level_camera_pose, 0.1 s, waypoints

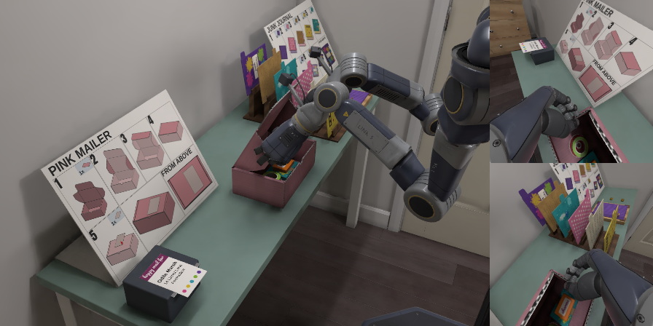R 143 660 1230, -67 74 -6, 25 31 92, 0, tips 14 38 124, 23 51 124, 7 53 125, -10 43 56, -22 42 51. L 42 660 1037, -31 73 60, 64 -30 70, 0, tips 16 -39 124, 25 -51 124, 5 -54 124, -10 -43 56, -22 -42 51. Base. Camera 815, 0 56 83, 100 1 0
R536665557433574494525531592000t500500500i500500500m500500500r500500500l500500500 L511665509469573560564470570000t500500500i500500500m500500500r500500500l500500500 B500500500

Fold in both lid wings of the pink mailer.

R536666556430571492521530593000t504536482i497490495m497480489 L511666510468571563567470568001t504466482i495511495m500517490r499500499l501501500
